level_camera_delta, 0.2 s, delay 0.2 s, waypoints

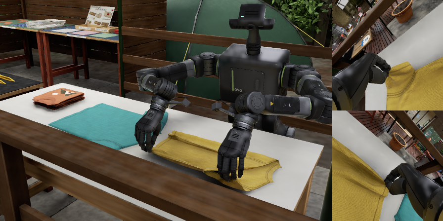R -51 568 1082, -4 100 -5, -55 -6 -83, 0, tips 15 51 119, 18 58 126, 3 57 126, -13 50 122, -28 52 109. L 183 536 862, -2 100 -4, 55 4 84, 0, tips 11 -53 118, 23 -55 126, 4 -60 128, -13 -49 122, -28 -51 110. Base. Camera 600, 0 36 93, 100 -1 0

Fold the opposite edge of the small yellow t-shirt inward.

R506488510494500504500t505521487i502477490m501488494r500500500l500501500 L518472530505500498500t508478487i496522489m501516492r500499500l500500500 B500500500
